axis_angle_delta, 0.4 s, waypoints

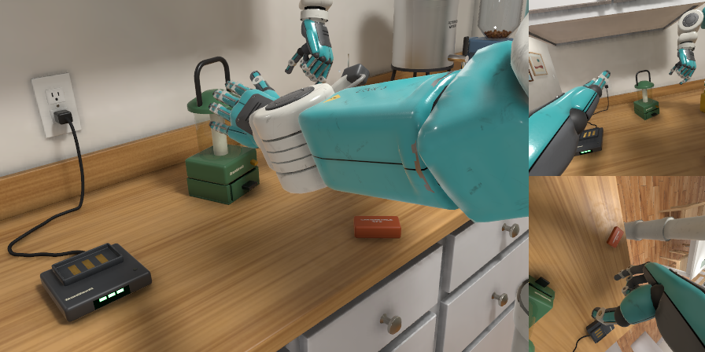R 298 -333 236, 61 -8 -79, -65 53 -55, 30, tips 10 4 82, 10 58 83, 4 29 49, -7 26 44, -14 26 39. L 318 -32 250, -16 -82 -55, -79 45 -43, 19, tips 37 -69 49, 18 -94 64, 2 -101 67, -11 -95 64, -26 -80 58. Camera 280 430 390, 11 -92 -39, -99 -9 -7

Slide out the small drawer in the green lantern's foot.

right position: 2.8 -1.8 0.4; rotation: 0.50 -0.21 -0.84 29.1; gripper: 3.0; thumb: 0.0 0.0 0.0; index: 0.0 0.0 0.0; middle: 0.0 0.0 0.0; ring: 0.0 0.0 0.0; little: 0.0 0.0 0.0
left position: 2.2 -5.4 0.7; rotation: 0.56 -0.77 -0.30 19.4; gripper: 1.9; thumb: 0.1 0.0 0.1; index: 0.0 0.0 0.0; middle: 0.0 0.0 0.0; ring: 0.0 0.0 0.0; little: 0.0 -0.1 -0.2
